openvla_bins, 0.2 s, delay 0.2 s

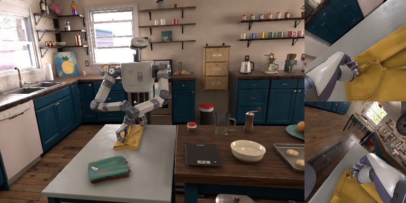R -83 195 1761, 21 94 25, 98 -19 -10, 0, tips 15 48 121, 21 58 126, 5 57 126, -13 50 121, -27 52 109. L -200 273 1471, 18 95 25, 98 -17 -9, 0, tips 18 -48 121, 23 -61 127, 5 -53 125, -12 -50 121, -28 -51 109. Base. Camera 1481, -4 -96 -27

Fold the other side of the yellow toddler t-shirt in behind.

128 127 128 128 126 135 0 125 103 142 129 144 135 128 138 131 128 134 128 128 133 128 128 127 128 128 126 134 0 125 153 141 129 112 135 127 118 131 128 122 128 128 123 128 128 128 128
